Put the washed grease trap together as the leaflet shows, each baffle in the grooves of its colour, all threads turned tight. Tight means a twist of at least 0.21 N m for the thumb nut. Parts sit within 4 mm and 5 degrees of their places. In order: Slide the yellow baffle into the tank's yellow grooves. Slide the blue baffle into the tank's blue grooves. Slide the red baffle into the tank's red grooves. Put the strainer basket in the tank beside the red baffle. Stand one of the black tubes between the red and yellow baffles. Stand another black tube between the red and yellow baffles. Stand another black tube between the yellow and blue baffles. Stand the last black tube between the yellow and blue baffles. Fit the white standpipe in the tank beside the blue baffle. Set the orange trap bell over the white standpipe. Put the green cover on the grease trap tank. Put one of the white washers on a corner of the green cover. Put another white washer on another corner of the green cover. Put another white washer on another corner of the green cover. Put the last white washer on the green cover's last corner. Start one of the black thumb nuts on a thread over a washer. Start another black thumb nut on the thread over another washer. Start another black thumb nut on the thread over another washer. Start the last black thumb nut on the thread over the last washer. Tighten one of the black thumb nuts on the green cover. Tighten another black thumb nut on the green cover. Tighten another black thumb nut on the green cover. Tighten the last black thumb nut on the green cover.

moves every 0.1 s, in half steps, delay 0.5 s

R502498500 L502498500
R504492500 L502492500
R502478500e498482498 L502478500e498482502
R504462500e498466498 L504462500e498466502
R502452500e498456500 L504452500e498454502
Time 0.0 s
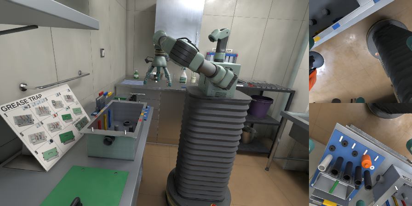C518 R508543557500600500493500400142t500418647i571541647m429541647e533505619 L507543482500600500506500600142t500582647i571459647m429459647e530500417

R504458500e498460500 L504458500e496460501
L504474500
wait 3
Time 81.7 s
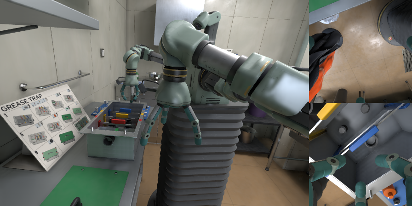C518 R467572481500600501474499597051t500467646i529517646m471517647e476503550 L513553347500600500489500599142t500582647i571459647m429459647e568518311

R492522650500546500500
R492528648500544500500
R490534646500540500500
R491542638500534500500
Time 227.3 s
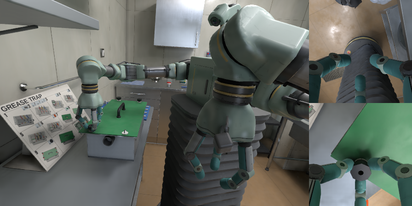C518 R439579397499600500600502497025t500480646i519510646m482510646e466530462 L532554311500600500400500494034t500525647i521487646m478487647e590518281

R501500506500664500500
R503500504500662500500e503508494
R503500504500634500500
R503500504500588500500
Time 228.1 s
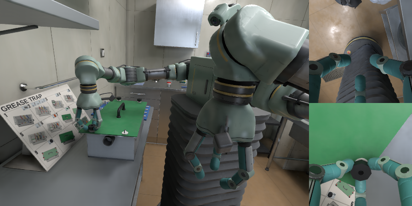C518 R439579397501600502484502401025t500480646i519510646m482510646e467534460 L531554311500600500400500494034t500525647i521487646m478487647e590518281

Ri486492493m511490493
Rt500506497i493496497m505495497
R501496504t500499500i500499500m500500501e499486496
R501484504t500498500i502500500m499501500e498476500
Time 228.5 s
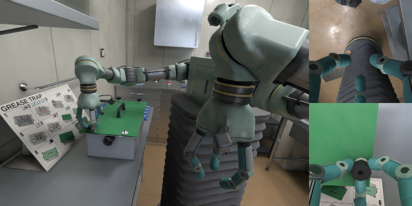C518 R439579398501600501449502414025t500480646i519510646m482510646e467535460 L531554312500600500400500494034t500525647i521487646m478487647e590518281

R501468506t500497500i503501500m498501500e496460501
R505458511t500497500i503501500m497501500e495456507
R509452521t500491500i507504500m492504500e494458519
R520452549t500491500i507505500
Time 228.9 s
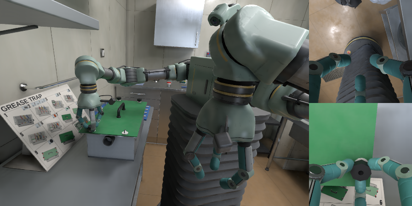C518 R439579398501600501448502415026t500480646i519510646m482510646e467535460 L531554312500600500400500494034t500525647i521487646m478487647e590518281

R527452576t500493500
R532454599500498500500m497502500
R533456611500492498500
R535462623500480498500t500499500
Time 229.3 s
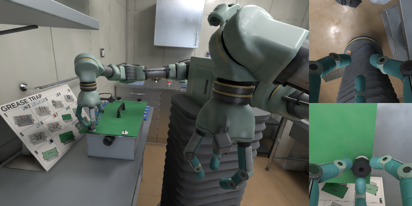C518 R439576398501600501448502415032t500477646i522512646m479512646e467531460 L531554311500600500400500494034t500525647i521487646m478487647e590518281

R532464635500466498500
R530468645500452500500
R527472653498440500500
R525480656498432500500
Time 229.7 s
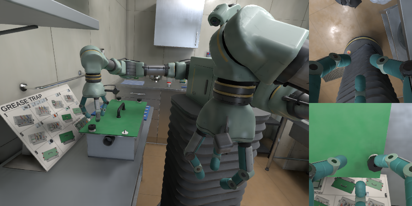C518 R442569406501600501448501414048t500468646i528516646m472516646e465526471 L531554311500600500400500494034t500525647i521487646m478487647e590519281

R525484658498426498500
R523492658500420498500
R523498656500414498500
R523506656500410500500
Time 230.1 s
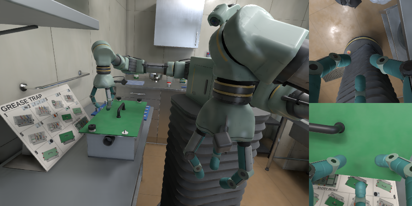C518 R446564425501600501461501408050t500467646i529517646m472516646e466523490 L531554312500600500400500494034t500525647i521487646m478487647e590519281

R525512656498406500500
R527520655498402500500
R529528653498398500500e596506617
R534536649500396500500e600512607
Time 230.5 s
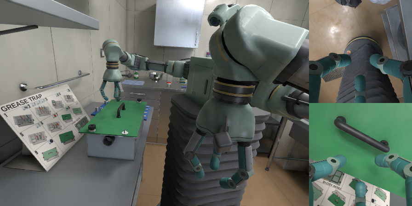C518 R450561449501600500497500400050t500467646i529517646m472516646e472520513 L531554312500600500400500494034t500525647i521487646m478487647e590519281

R536544648500396500500e605518600
R541550644500396500500
R543556640500398500500
R546562637500398500500
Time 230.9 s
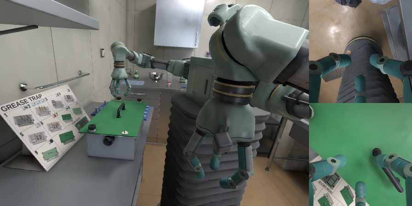C518 R453563472501600500544500410050t500467646i529517646m472516646e484518534 L531554312500600500400500494034t500525647i521487646m478487647e590519281

R548568633500400500500
R549572629500402500500
R551576627500406500500
R553578625500410500500
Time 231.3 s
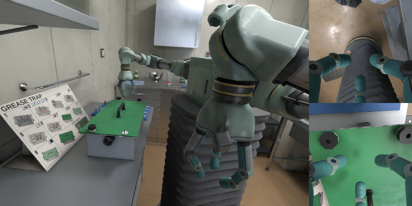C518 R458569495501600500584499445050t500467646i529517646m472516646e500520550 L531553312500600500400500494034t500525647i521487646m478487647e590519281

R553582621500416502500
R554586619500422502500
R554588614500428502500
R551590607500438500500
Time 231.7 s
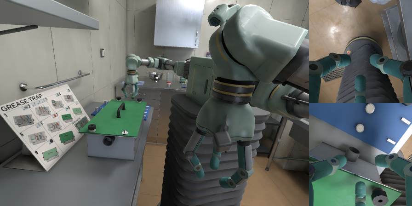C518 R465579515501600500600499495050t500467646i529517646m472516646e518522561 L531553312500600500400500494034t500525647i521487646m478487647e590519281

R547588594500446500500
R537578573500460500500
R526562550500472502500
R517538528
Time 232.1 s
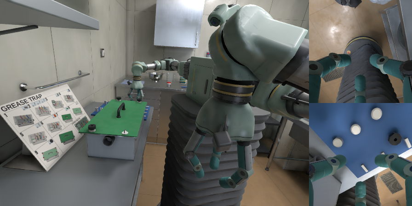C518 R473592534501600500592499539050t500467646i529517646m472516646e534524567 L531553312500600500400500494034t500525647i521487646m478487647e590519281

hold
R505506505
hold
hold
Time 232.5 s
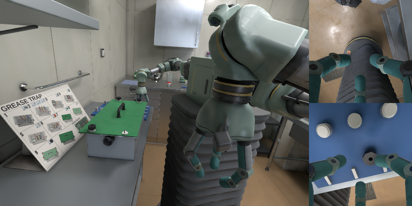C518 R480606549501600500576499565050t500467646i529517646m472516646e543523568 L531553312500600500400500494034t500525647i521487646m478487647e590519281

hold
hold
hold
R500496498
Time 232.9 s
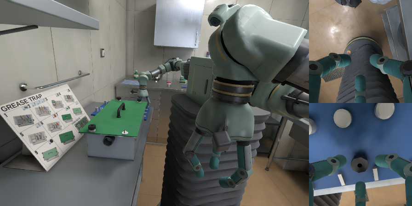C518 R482611552500600500572500570050t500467646i529517646m472516646e544523569 L531553312500600500400500494034t500525647i521487646m478487647e590519281

R500496496
hold
hold
hold
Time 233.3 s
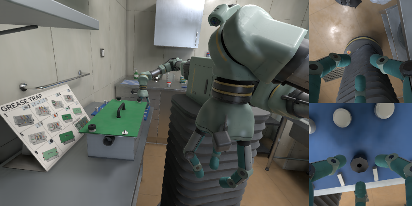C518 R482611552500600500572500570050t500467646i529517646m472516646e544523569 L531553312500600500400500494034t500525647i521487646m478487647e590519281

hold
R502518500500498500500t500504500i496498500m504498500
R504534500
R504536500t500504500i496498500
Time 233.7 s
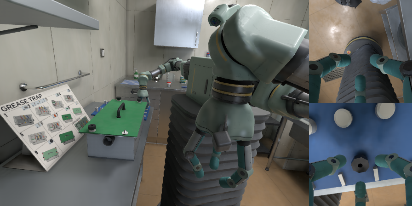C518 R482611552500600500572500570050t500467646i529517646m472516646e544523569 L531553312500600500400500494034t500525647i521487646m478487647e590519281

Rt500504500i496498500m503498500
Rt500504500i496498500m503498500
Rt500504500i496498500m503498500
Rt500504500i496498500m503498500
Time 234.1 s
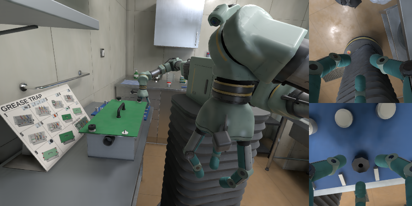C518 R482611552500600500572500570049t500468646i528516646m472516646e543523569 L531553312500600500400500494034t500525647i521487646m478487647e590519281

Rt500504500i496498500m503498500
Rt500504500i496497500m503498500
Rt500504500i496497500m504498500
Rt500499500i501500500
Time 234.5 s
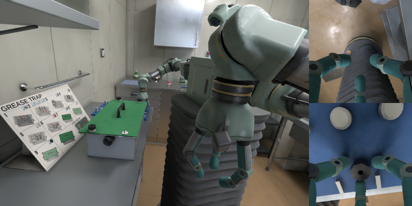C518 R482616552501600500571500570038t500473646i523514646m477514646e541523568 L531553312500600500400500494034t500525647i521487646m478487647e590519281

R502494500t500502499i497498498m503498499
R502480498502498500500t500507497i490494495m508495496
R500458498502496500500t500510496i487493494m510494495e514500502
R499426490500490500500e524498503 Le500498500
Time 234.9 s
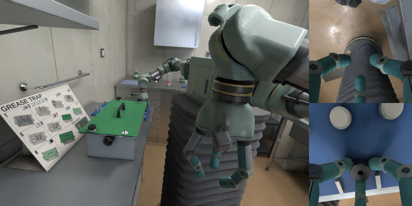C518 R482616552500600500571500570029t500478646i519512647m480512646e541523568 L531553312500600500400500494034t500525647i521487646m478487647e590519281

R498398480500482500500i490493495
R495376461500472502500
R493370443500466500500
R489374422500460500500t500510496i489492494m511494494
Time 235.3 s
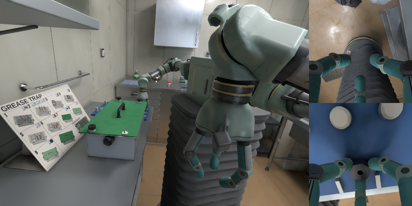C518 R482615552501600500571500570027t500478646i518511646m481511646e542523568 L531553312500600500400500494034t500525647i521487646m478487647e590519281

R485382406500456500500t500511495i487491493m513493493
R485396393500452500500t500512495i485490493m514492493
R484408387500450500500
R486422383500448500500
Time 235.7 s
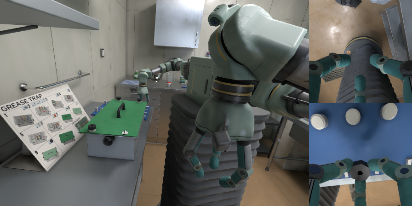C518 R481603550500600500566500576026t500479646i517511646m482510646e546523569 L531553312500600500400500494034t500525647i521487646m478487647e590518281

R486432381500448498500i485491492
R488442382500448500500t500509497i490493495m508494496
R490452382500448500500
R492460382500448500500
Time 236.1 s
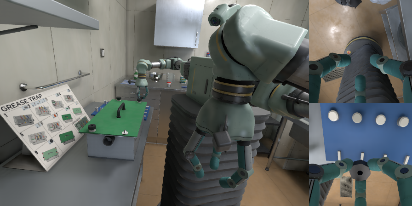C518 R479585537500600500547500588025t500479646i517510646m483510645e542521568 L531554312500600500400500494034t500525647i521487646m478487647e590518281

R494468382500448500500t500509496i491493495m509495496e394494449 Le496500500
R494476382498448500500e394488441
R496482383498448500500e395486435
R498486383498448500500e398492431
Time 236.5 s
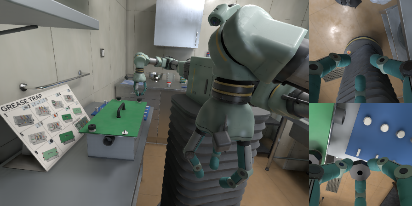C518 R476574519500600501522499598025t500479646i517510646m482510645e528522565 L531554312500600500400500494034t500525647i521487646m478487647e590518281

R502490383500448500500
R503496381500448500500
R505498382500448500500
R505502382500448500500
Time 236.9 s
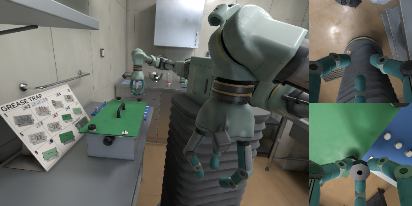C518 R475569501500600501494499600025t500479646i517510646m482510646e513522558 L531554312500600500400500494034t500525647i521487646m478487647e590518281

R505502382498448500500
R505502380498448500500
R505500378498448500500
R507498376500448500500
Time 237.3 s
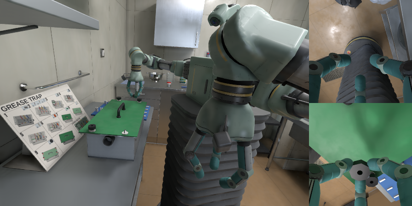C518 R474567483500600501467499595025t500479646i518510646m482510646e497521548 L531554312500600500400500494034t500525647i521487646m478487647e590519281

R508496374500448500500i490492495m508494496
R506494368500448500500
R505492364498448500500
R504490357498448500500
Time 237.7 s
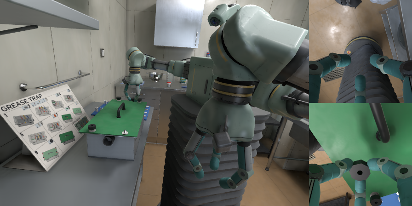C518 R474568465500600501443499582025t500479646i518510646m482510646e483520533 L531554312500600500400500494034t500525647i521487646m478487647e590519281

R504490355498450500500e466486351
R504490351498452500500e475490346
R504492351498456500500
R502496355498462502500
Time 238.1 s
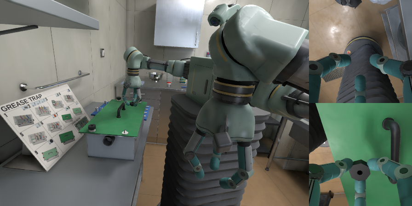C518 R474568445500600501423499564025t500479646i518510646m482510646e472518514 L531554312500600500400500494034t500525647i521487646m478487647e590519281

R501500365500466502500
R500502389500474502500t500511495i489491494m509493496
R500502417498482500500t500510496i491492495m507494497
R502502452498490500500
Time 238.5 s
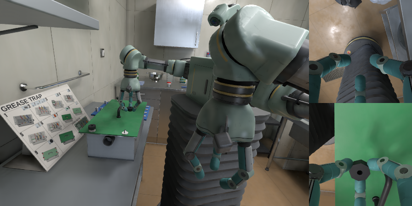C518 R474567423500600500409500541025t500479646i518510646m482510646e466516492 L531554311500600500400500494034t500525647i521487646m478487647e590519281

Rm508494496
hold
hold
hold
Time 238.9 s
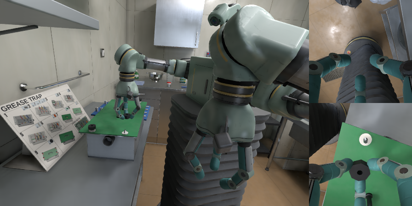C518 R474566401500600501403500523025t500479646i518510646m482510646e466513471 L531554311500600500400500494034t500525647i521487646m478487647e590518281

hold
hold
hold
hold
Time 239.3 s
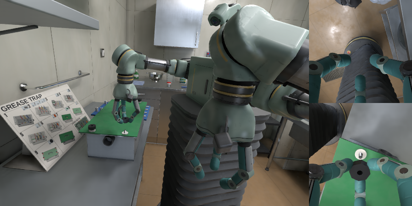C518 R474567395500600500402500518025t500479646i518510646m482510646e466513465 L531554312500600500400500494034t500525647i521487646m478487647e590518281

R501496506
hold
hold
R501498504
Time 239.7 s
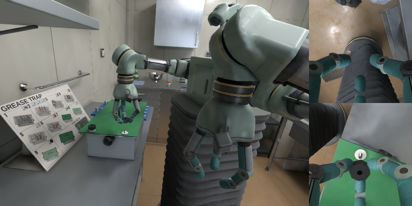C518 R474567395500600500402500518025t500479646i518510646m482510646e466513465 L531554312500600500400500494034t500525647i521487646m478487647e590518281

hold
hold
R501510504
R501524504498500500500
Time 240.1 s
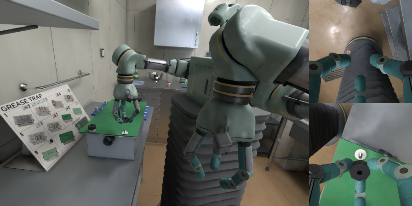C518 R474567395500600500402500518025t500479646i518510646m482510646e466513465 L531554312500600500400500494034t500525647i521487646m478487647e590518281

R501544504
R502556502e496552500
R502556502e498550498
R502548502500502500500
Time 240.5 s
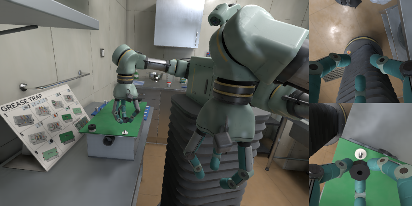C518 R474567395500600500402500518025t500479646i518510646m482510646e466513465 L531554312500600500400500494034t500525647i521487646m478487647e590518281

R502532502500514500500
R502516502500532500500
R502504502500572500500
R501502504500614500500i490491495m508492496
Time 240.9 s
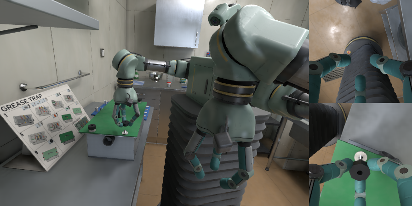C518 R474572395500600499402500518025t500479646i518510646m482510646e466517466 L531554312500600500400500494034t500525647i521487646m478487647e590518281

R504502502500646500500t500512495i489491494m509491495e503548492
R504500502500662500500t500513494i487490492m511490494
R504500502500668500500i486489492m512490494
R504500502500670500500t500513494
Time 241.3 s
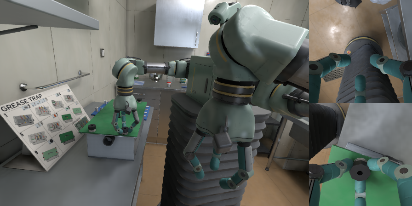C518 R474579395500600499403501524025t500479646i518510646m482510646e466523466 L531554312500600500400500494034t500525647i521487646m478487647e591518281

R504500502500670502500e508552487
R504500502500670502500
R504500500500666500500
R502500500500664500500e508534487
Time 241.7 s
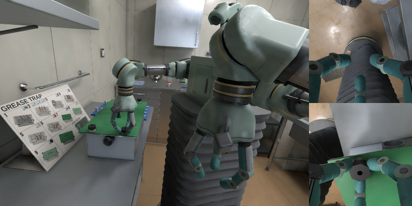C518 R474579396500600499436500577025t500479646i517510646m482510646e466528465 L532554312500600500400500494034t500525647i521487646m478487647e590518281

R502500500500662500500e506520487
R502500500500662500500e501502494
R502500500500662500500e501498494
R502500502500662500500e500498496
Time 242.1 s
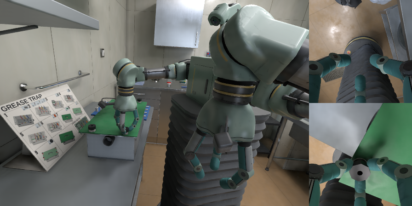C518 R474579396499600500518501598025t500479646i517510646m482510646e467535464 L531554312500600500400500494034t500525647i521487646m478487647e590518281

R502500502500662500500e500498496
R500500502500662500500e500500498
R500500502500664500500e500502496
R500500502500664500500e500502496
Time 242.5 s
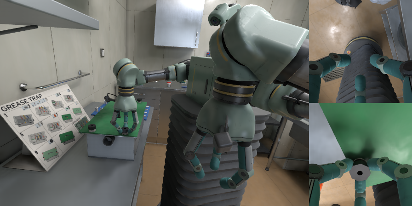C518 R474579396499600500586501552025t500479646i518510646m482510646e467539463 L531554312500600500400500494034t500525647i521487646m478487647e590518281

R500500502500664500500e503508494
R500500502500664500500e502510496
R500500502500646500500
R502500502500602500500
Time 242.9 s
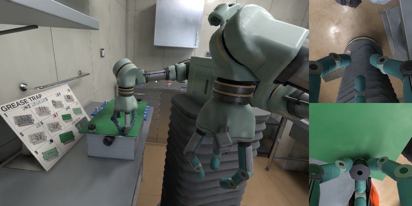C518 R474579395500600501596501471025t500479646i518509646m482510646e467538462 L531554311500600500400500494034t500525647i521487646m478487647e590518281

hold
hold
hold
hold
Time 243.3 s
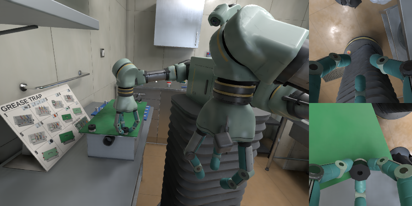C518 R474579395500600501542501409025t500479646i518509646m482510646e468539462 L531554311500600500400500494034t500525647i521487646m478487647e590518281

Ri486490493m510489494
R501500504500502498500t500508497i492494496m506493497e500498502 L497496508t500506500i505497500m495497500
Rt500501500i499499500m501499500e498490502 L484494518500496500500
R501492504t500499500i501500500m499501500 L461494536500486500500e446480497
